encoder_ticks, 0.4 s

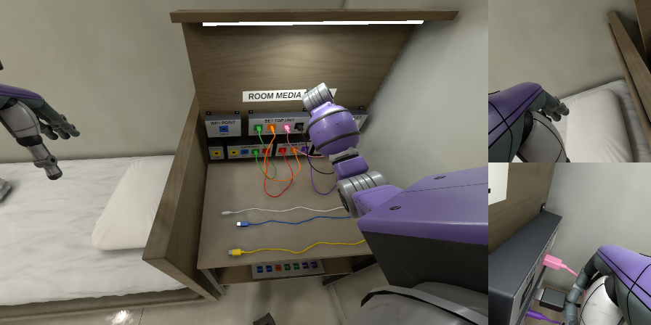R joints 49 37 6 83 -18 -110 93, 451 -584 990, 18 -22 -96, -48 -87 11, 0, tips 17 37 106, 19 52 108, 6 44 63, -10 43 56. L joints 98 45 -50 122 63 -107 61, 468 152 1187, 0 0 -100, -100 0 0, 96, tips 15 12 123, 21 -106 124, 4 -106 125, -13 -107 122. Torso joints 484. Base. Head -27 46. Camera 130 -36 1376, 62 -31 -72, -45 -89 0
2601,2464,2118,2994,1843,800,3101,0,17,37,106,19,52,108,6,44,63,-10,43,56,3162,2560,1482,3431,2764,826,2737,96,15,12,123,21,-106,124,4,-106,125,-13,-107,122,484,0,0,2048,1744,2569

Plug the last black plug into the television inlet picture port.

2624,2461,2128,2967,1855,808,3099,0,19,47,101,21,43,102,6,44,63,-10,43,56,3162,2560,1482,3432,2765,826,2737,96,15,12,123,21,-106,124,4,-106,125,-13,-107,122,484,0,0,2048,1744,2569
